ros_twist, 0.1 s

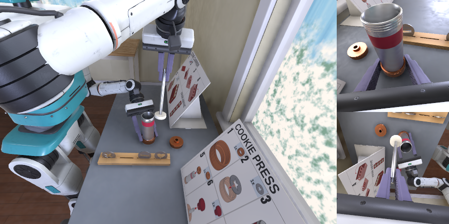R 479 -22 1126, -5 37 -93, -100 -4 4, 11. L 421 -17 821, 38 -72 -57, -89 -46 0, 61. Base. Camera 500 -526 1368, 1 79 -61, 100 4 6

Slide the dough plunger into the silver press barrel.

right_twist: {linear: {x: -0.176, y: 0.029, z: 0.008}, angular: {x: 0.37, y: -0.04, z: 1.04}}
right_gripper: {position: 0.000}
left_twist: {linear: {x: 0.000, y: 0.000, z: 0.000}, angular: {x: 0.00, y: 0.00, z: 0.00}}
left_gripper: {position: 0.051}
cmd_vel: {linear: {x: 0.000, y: 0.000}, angular: {z: 0.00}}
